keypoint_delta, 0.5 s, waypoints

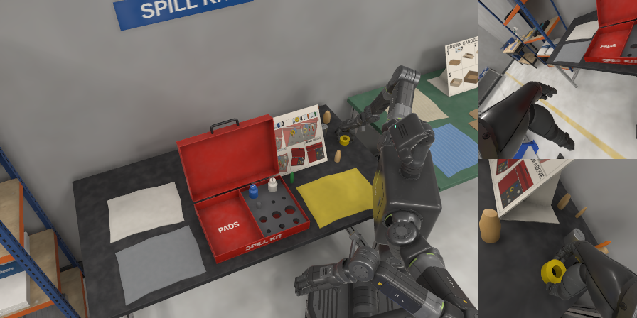R 496 1461 1555, 0 100 0, -90 0 43, 45, tips 15 16 124, 24 76 125, 6 76 125, -10 40 60, -21 40 55. L 184 1147 564, 0 100 0, 98 0 -19, 96, tips 15 12 123, 21 -106 124, 4 -106 125, -13 -107 122, -28 -104 102. Base. Camera 1484, -4 71 70, 100 5 0

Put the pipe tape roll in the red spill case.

R500438498485500507512499494t501521496i499492499m500487497r500501497l499501497 L500500500500500500500500500 B500500500
